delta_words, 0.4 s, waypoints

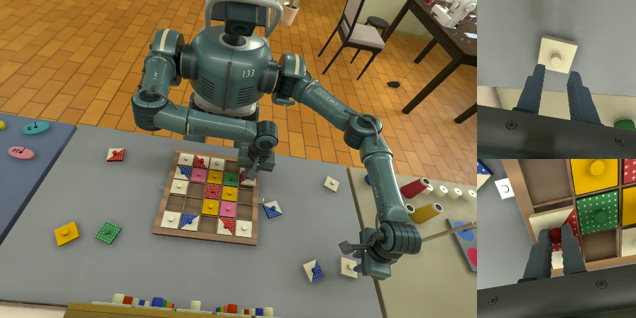R 140 640 386, -1 100 -1, -100 -1 7, 13. L 449 633 123, 16 99 -5, 25 1 97, 28. Base. Camera 704, 13 81 57, 99 -16 0

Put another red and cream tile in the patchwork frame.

R left 1 down 8 away 2 tipaway 0 close 13 L right 2 down 11 near 2 tipaway 0
